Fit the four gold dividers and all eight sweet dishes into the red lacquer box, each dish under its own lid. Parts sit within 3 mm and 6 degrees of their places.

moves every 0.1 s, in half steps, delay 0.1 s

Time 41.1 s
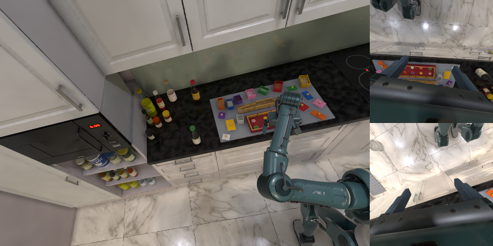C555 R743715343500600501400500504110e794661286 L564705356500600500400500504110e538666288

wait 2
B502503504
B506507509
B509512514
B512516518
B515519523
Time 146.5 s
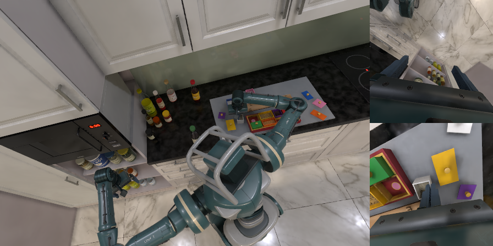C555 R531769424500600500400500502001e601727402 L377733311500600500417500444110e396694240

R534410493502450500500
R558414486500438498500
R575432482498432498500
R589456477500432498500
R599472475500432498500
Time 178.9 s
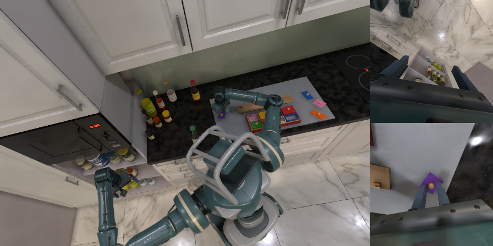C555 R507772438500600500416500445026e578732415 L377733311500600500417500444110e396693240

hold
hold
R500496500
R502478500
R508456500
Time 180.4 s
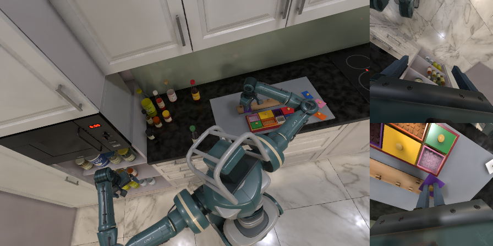C555 R551757431499600500431500428011e612721391 L377733311500600500417500444110e396693240

R622502482500484498500e555480400
R620502482500484498500
R610506485500486500500
R598510487498488500500
R566518492
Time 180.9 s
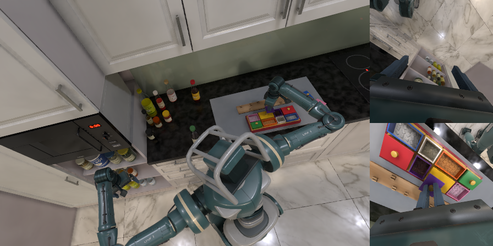C555 R582757425499600500442500419011e626716365 L377733311500600500417500444110e396693240

R534524495
R512518498
R502506500
hold
hold
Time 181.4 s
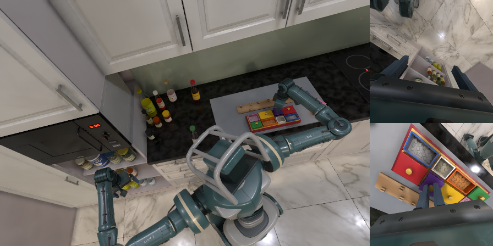C555 R592762424499600500444499417011e627714358 L377733311500600500417500444110e396693240

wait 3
R500502500
R500506500
R500508500
R500510500
R500510500
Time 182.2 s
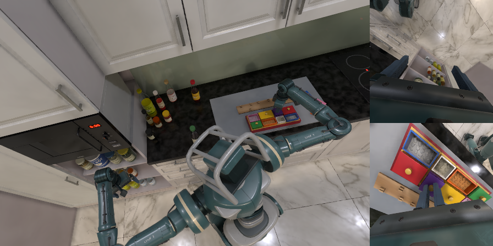C555 R592763424499600500444499417011e627714358 L377733311500600500417500444110e396693240

R500510500
R500510500
R500510500
R502506500
hold
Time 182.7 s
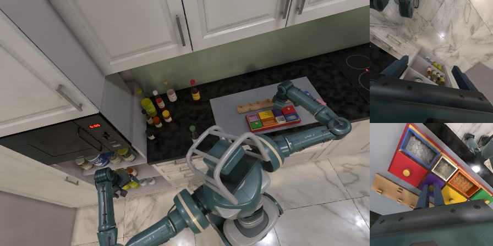C555 R592765424499600500444499417011e627714358 L377733311500600500417500444110e396693240

hold
hold
R500502500500500500514
hold
hold
hold
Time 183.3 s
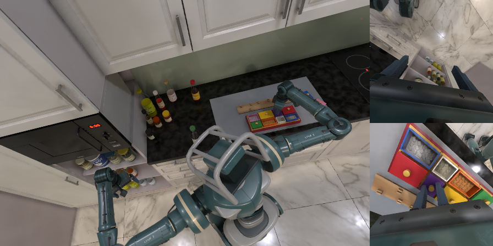C555 R592766424499600500444500417025e627714358 L377733311500600500417500444110e396693240

R500488502
R504468504
R527460517500496500500
R561466538500490500500e498504510
R588480553500484500500e497508518
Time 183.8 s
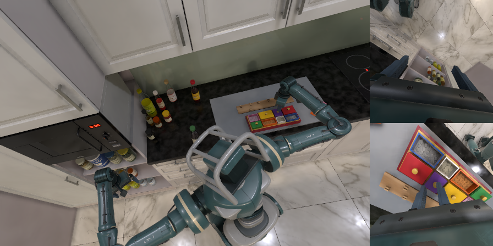C555 R596759426499600500446500416025e627714358 L377733311500600500417500444110e396693240

R602488561500480500500e495510524
R606496563500478498500
R606500563502478498500
R606502563502478498500
R608504565502478498500
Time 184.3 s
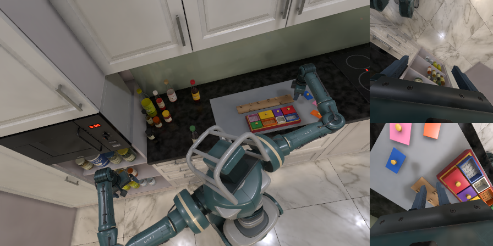C555 R623757442499600500462499408025e625716367 L377733311500600500417500444110e396693240

R600512561500480498500
R586522553500484498500
R567528542502488498500
R541534525502492498500
R520532511
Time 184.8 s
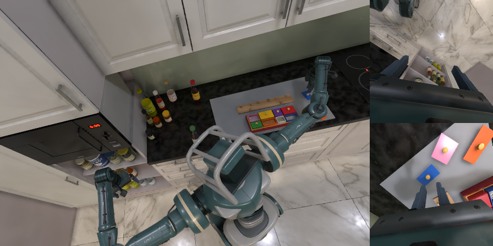C555 R645762454498600500476499403025e616720386 L377733311500600500417500444110e396693240

R508520504
R502508502
hold
hold
hold
R502522502
